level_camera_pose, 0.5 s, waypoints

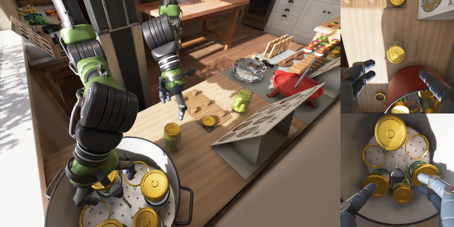R -153 408 134, 1 100 -1, 71 0 70, 77, tips 0 -47 145, 12 46 146, -12 46 146. L 3 384 388, 0 100 -1, 50 -1 -87, 82, tips 0 50 145, 12 -49 147, -12 -49 147. Base. Camera 641, -1 73 68, 100 2 0
R462602284501600499571500570077t500500500i500500500m500500500 L501596347500600499550499413082t500500500i500500500m500500500 B500500500

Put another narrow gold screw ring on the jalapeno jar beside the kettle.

R431601309500600500570500571077i500501500 L519580337500600500558500418082
